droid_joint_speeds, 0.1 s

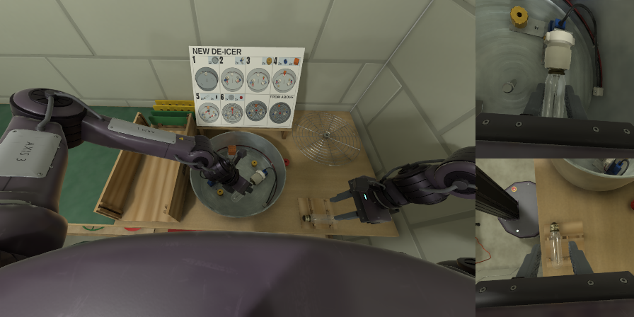R joints 23 107 -50 135 -48 12 -146, 274 -292 155, 0 38 -93, 100 0 0, 43. L joints 82 28 -121 108 -30 -14 -62, 377 -24 44, 8 -45 -89, -67 -68 29, 31. Torso joints 852. Base. Camera 122 0 687, 51 2 -86, 3 -100 0

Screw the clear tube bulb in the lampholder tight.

[0.00, 0.00, 0.00, 0.01, 0.00, -0.01, 0.01, 0.61, 0.08, -0.73, -0.01, 0.10, -0.89, -1.18, 0.69, 0.75, 0.000, 0.000, 0.000, 0.00]
